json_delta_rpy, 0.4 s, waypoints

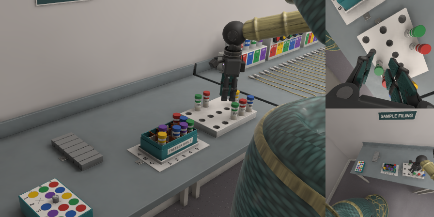R 711 -340 136, -1 1 -100, 85 -53 -1, 38. Base. Camera -213 491 669, 77 -46 -44, -50 -87 3

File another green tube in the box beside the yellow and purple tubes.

{"arm": {"position": {"x": -0.6, "y": -16.7, "z": -12.6}, "rotation": {"roll": -0.4, "pitch": 0.1, "yaw": 0.0}}, "base": {"forward": 0.1, "left": 0.0, "turn_left": 0.0}}
